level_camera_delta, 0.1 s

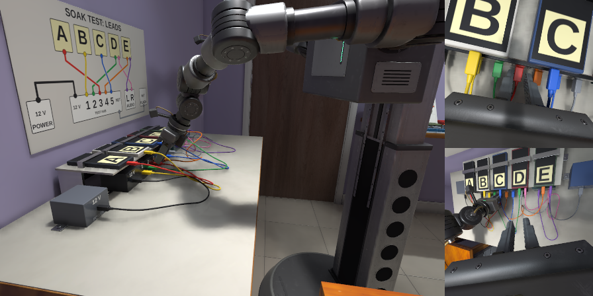R -71 17 1003, -37 87 -32, -8 31 95, 17. L -202 276 791, -49 87 9, 17 0 98, 21. Base. Camera 321, 0 29 96, 100 -2 0

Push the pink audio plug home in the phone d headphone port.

R500500500 L513466497501498500500 B500500500
